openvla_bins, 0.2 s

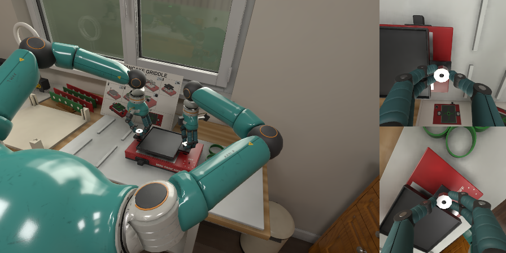R -13 69 831, -11 82 56, 42 55 -72, 20, tips 0 -18 145, 12 18 146, -12 20 146. L -221 18 866, -11 82 56, -95 -25 18, 19, tips 0 18 145, 12 -18 146, -12 -19 146. Base. Camera 636, 11 -82 -56

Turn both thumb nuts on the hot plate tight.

128 128 128 122 176 161 10 128 129 128 128 128 127 128 127 128 128 128 128 122 172 158 10 128 127 128 128 129 128 128 129 128 128 128 128
